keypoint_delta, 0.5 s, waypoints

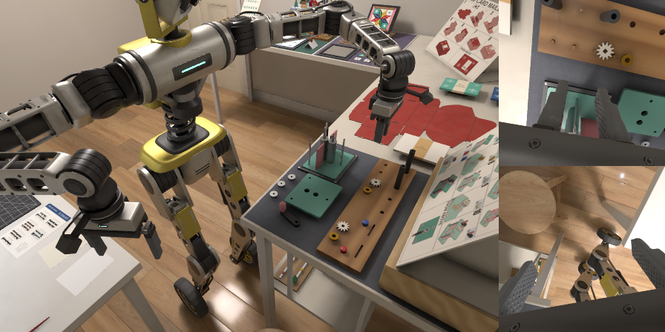R -284 519 371, 0 100 0, -99 0 12, 110. L 334 548 746, -1 100 1, -62 0 -79, 32. Base. Camera 715, -5 65 76, 100 8 0

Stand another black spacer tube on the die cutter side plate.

R500500500 L553532435501501499501501499 B500500500
